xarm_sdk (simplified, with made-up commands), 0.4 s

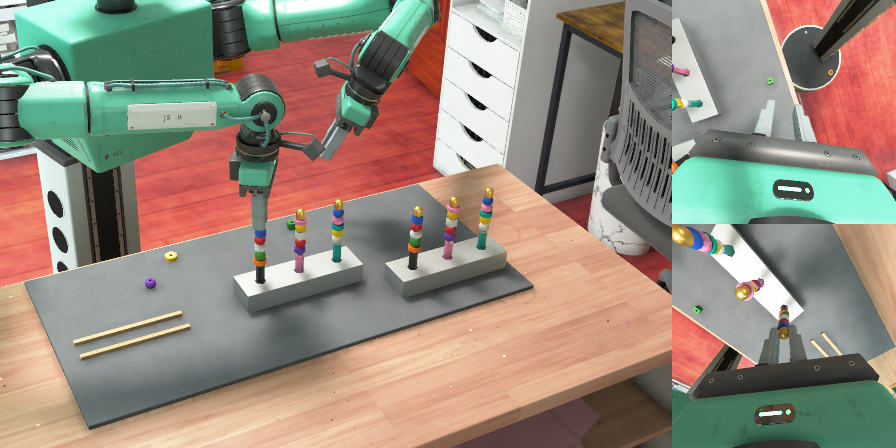R 596 -106 170, 1 1 -100, 65 -76 0, 15. L 490 150 165, -31 -32 -90, -71 70 0, 27. Camera 1613 -985 1035, -58 60 -54, 70 71 4
right.set_servo_cartesian([596.3, -106.2, 170.3, 179.9, -0.6, 40.9])
right.set_gripper_position(115)
left.set_servo_cartesian([490.4, 150.4, 165.1, -179.8, -26.5, -134.5])
left.set_gripper_position(212)

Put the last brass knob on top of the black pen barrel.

right.set_servo_cartesian([595.6, -105.6, 167.3, 180.1, -0.6, -6.1])
right.set_gripper_position(94)
left.set_servo_cartesian([476.0, 90.7, 143.6, -179.5, -41.2, -126.3])
